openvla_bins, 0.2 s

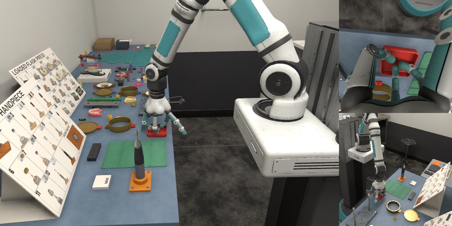R -44 69 1106, 2 90 44, -73 31 -61, 14, tips 0 -14 131, 112 -37 129, 9 12 131, -9 12 131, -111 -36 130. Base. Camera 558, -1 -90 -44

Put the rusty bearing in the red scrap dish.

128 116 122 128 128 128 37 128 127 128 128 128 128 129 129 128 128 129 128 128 128 128 128 128 128
